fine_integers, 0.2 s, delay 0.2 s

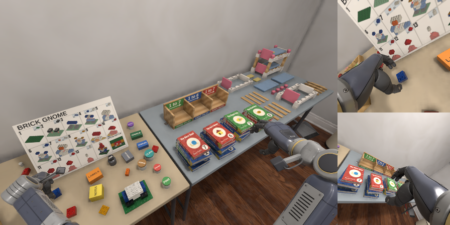R 435 -382 313, 44 0 -90, 90 -1 44, 59, tips 15 10 124, 24 83 125, 7 84 125, -10 40 66, -21 39 60. L 509 437 55, 0 0 -100, -85 -52 0, 58, tips 15 -10 124, 24 -83 125, 6 -83 125, -10 -40 66, -21 -39 60. Base. Camera 117 -13 760, 75 -12 -65, -15 -99 0
43514,-38199,31302,19733,19595,4535,5879,1499,975,12441,2426,8337,12536,653,8372,12494,-959,4042,6573,-2103,3936,5966,50937,43730,5460,27384,-15373,28,5834,1496,-990,12418,2398,-8308,12498,639,-8339,12535,-978,-4043,6568,-2136,-3927,5957,0,0,0

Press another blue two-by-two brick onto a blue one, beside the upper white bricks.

43544,-38200,31290,19740,19600,4534,5850,1508,911,12444,2426,8317,12535,650,8450,12495,-962,4112,6558,-2078,3940,5973,50987,43547,4083,27389,-15364,23,5197,1546,-1690,12368,2348,-7958,12498,639,-7989,12485,-985,-4060,6533,-2112,-3929,5962,-5,11,-2
